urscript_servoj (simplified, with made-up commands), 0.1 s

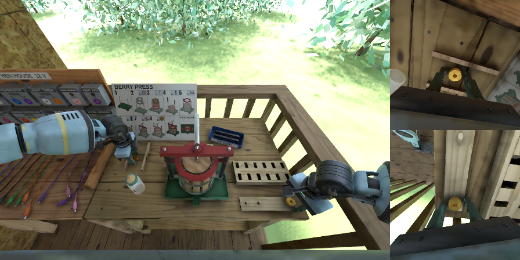R joints 102 75 -106 124 -115 65 -54, 353 -357 26, 0 0 -100, 95 32 0, 45. L joints 112 43 -112 86 -94 62 -40, 543 283 18, 0 0 -100, 100 8 0, 44. Torso joints 363. Base. Head 0 48. Camera 208 0 587, 67 0 -75, 0 -100 0
right: servoj([1.7759, 1.3135, -1.8580, 2.1672, -1.9993, 1.1365, -0.9342])
right: rq_move(151)
left: servoj([1.9563, 0.7428, -1.9502, 1.4988, -1.6475, 1.0893, -0.7014])
left: rq_move(153)
set_torso([0.363])
set_base([0.000, 0.000, 0.0000])
set_head([-0.0006, 0.8427])

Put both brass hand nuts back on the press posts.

right: rq_move(244)
left: servoj([1.9542, 0.7421, -1.9501, 1.4971, -1.6484, 1.0878, -0.7018])
left: rq_move(246)
set_base([0.000, 0.000, 0.0002])
